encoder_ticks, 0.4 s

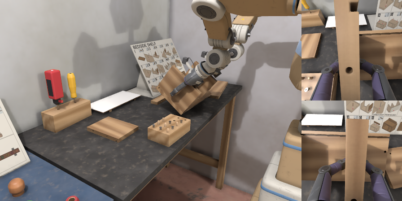R joints 95 -2 -127 93 -57 -43 -84, 514 -93 113, 72 0 -70, -1 -100 -1, 8, tips 0 -12 145, 0 13 146. L joints 95 -3 -126 92 -58 -43 -85, 513 85 113, 72 0 -70, 0 -100 0, 8, tips 0 12 145, 0 -13 146. Torso joints 528. Base. Camera 47 887 430, 56 -75 -36, -80 -59 0
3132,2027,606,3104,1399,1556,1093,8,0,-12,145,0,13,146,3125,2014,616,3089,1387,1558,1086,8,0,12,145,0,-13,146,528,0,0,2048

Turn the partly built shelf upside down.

3017,1993,577,3070,1328,1259,1181,0,0,24,118,0,-38,101,3005,1980,596,3050,1316,1260,1168,0,0,-27,117,0,38,101,528,0,0,2048
